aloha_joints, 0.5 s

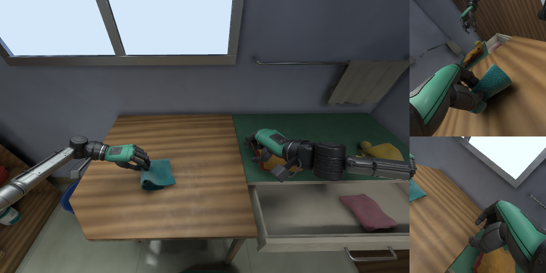R joints 101 74 -123 131 10 -28 81, 448 -148 971, 30 24 -92, 83 41 38, 17, tips 15 24 124, 15 69 125, 7 44 74, -10 40 66, -21 40 59. L joints 40 46 -47 58 129 -77 -105, 477 243 839, 3 -48 -88, -5 88 -48, 4, tips 17 -45 121, 21 -64 126, 3 -64 126, -13 -58 122, -27 -58 110. Torso joints 317. Base. Head 0 41. Camera 109 0 1376, 71 0 -70, 0 -100 0
[0.697, 0.810, -0.828, 1.013, 2.260, -1.344, -1.828, 0.04, 0.017, -0.045, 0.121, 0.021, -0.064, 0.126, 0.003, -0.064, 0.126, -0.013, -0.058, 0.122, -0.027, -0.058, 0.110, 1.755, 1.300, -2.154, 2.288, 0.178, -0.481, 1.418, 0.17, 0.015, 0.024, 0.124, 0.015, 0.069, 0.125, 0.007, 0.044, 0.074, -0.010, 0.040, 0.066, -0.021, 0.040, 0.059, 0.317, 0.000, 0.000, 0.000, -0.001, 0.720]

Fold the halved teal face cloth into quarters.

[0.696, 0.753, -0.799, 0.816, 2.292, -1.456, -1.953, 0.00, 0.019, -0.069, 0.108, 0.020, -0.041, 0.117, 0.005, -0.053, 0.121, -0.013, -0.056, 0.121, -0.027, -0.058, 0.110, 1.755, 1.300, -2.154, 2.288, 0.178, -0.480, 1.418, 0.18, 0.015, 0.025, 0.124, 0.015, 0.068, 0.125, 0.006, 0.044, 0.074, -0.010, 0.040, 0.066, -0.021, 0.040, 0.059, 0.317, 0.000, 0.000, 0.000, -0.002, 0.720]
